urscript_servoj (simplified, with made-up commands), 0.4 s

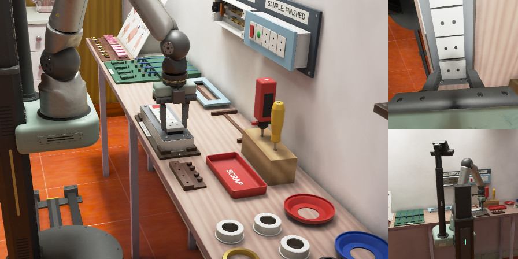R joints 53 15 6 124 -2 41 -136, 311 -295 69, 0 0 -100, 100 0 0, 49. Torso joints 412. Base. Camera -59 -1523 619, 30 86 -40, 95 -32 3
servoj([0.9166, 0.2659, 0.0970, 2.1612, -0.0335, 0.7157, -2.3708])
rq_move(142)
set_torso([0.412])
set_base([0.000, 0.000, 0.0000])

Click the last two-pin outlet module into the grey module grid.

servoj([0.9181, 0.2786, 0.0975, 2.1718, -0.0315, 0.6884, -2.3738])
rq_move(170)
